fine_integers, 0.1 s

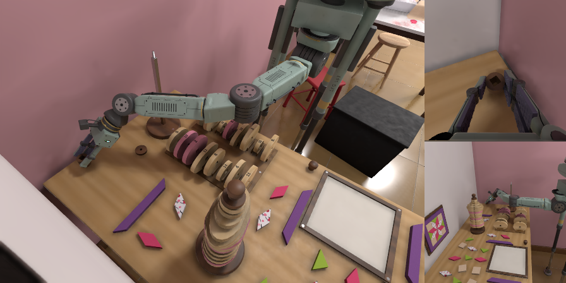R 860 -560 48, 61 -42 -67, -57 -82 0, 35. Base. Camera 1107 -5 695, -60 -24 -76, -43 90 6
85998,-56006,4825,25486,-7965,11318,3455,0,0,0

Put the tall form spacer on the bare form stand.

85434,-55014,9025,25442,-8065,11305,2441,-15,13,1
